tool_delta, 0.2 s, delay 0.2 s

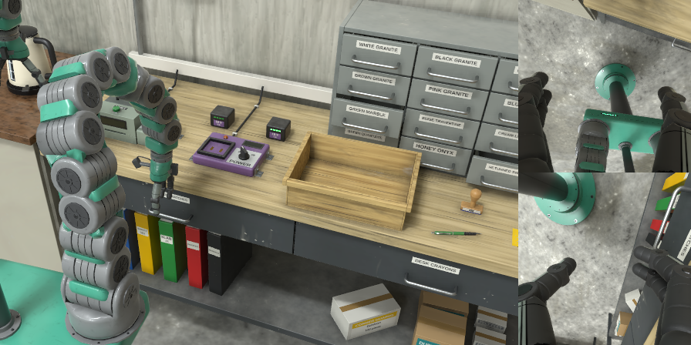R -256 1040 1295, -7 99 -7, 15 8 99, 69, tips 0 -44 146, 12 42 147, -12 42 147. L -656 769 1466, 0 100 0, 99 0 -13, 126, tips 0 75 145, 12 -74 147, -12 -74 147. Camera 1648, 1 58 81, 100 -2 0

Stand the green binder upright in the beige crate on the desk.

R560521579491495533501t500500500i500500500m500500500 L500500500501500500500
